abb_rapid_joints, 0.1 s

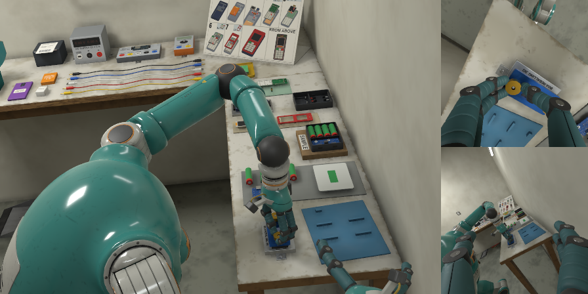R joints 36 60 43 101 -47 86 -106, 442 -342 282, 31 95 -7, 85 -31 -42, 126, tips 0 -75 146, 12 74 147, -12 74 147. L joints 125 53 -85 119 -80 79 -159, 405 43 49, -1 -1 -100, -31 95 -1, 17, tips 0 18 146, 12 -17 147, -12 -16 147. Torso joints 358. Base. Camera 100 -1040 995, 15 84 -52, 97 -24 -11
T_ROB_R: MoveAbsJ [36.0,60.2,43.3,101.0,-46.7,85.5,-106.4], vmax, fine, tool0;
T_ROB_R: g_MoveTo 126.1;
T_ROB_R: Set_thumb [0.0,-74.9,145.6];
T_ROB_R: Set_index [11.5,73.6,146.7];
T_ROB_R: Set_middle [-11.5,73.6,146.7];
T_ROB_L: MoveAbsJ [125.1,52.7,-85.0,119.0,-80.2,79.2,-159.5], vmax, fine, tool0;
T_ROB_L: g_MoveTo 17.4;
T_ROB_L: Set_thumb [0.0,17.8,145.5];
T_ROB_L: Set_index [11.5,-16.9,146.7];
T_ROB_L: Set_middle [-11.5,-16.4,146.6];
Set_torso [357.7];
Set_base [0.0,0.0,0.0];

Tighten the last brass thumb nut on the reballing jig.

T_ROB_L: MoveAbsJ [125.1,52.7,-85.1,118.9,-80.2,79.1,-157.5], vmax, fine, tool0;
T_ROB_L: g_MoveTo 16.4;
T_ROB_L: Set_thumb [0.0,18.8,145.5];
T_ROB_L: Set_index [11.5,-17.9,146.7];
T_ROB_L: Set_middle [-11.5,-17.4,146.6];
Set_base [-0.2,0.1,0.0];
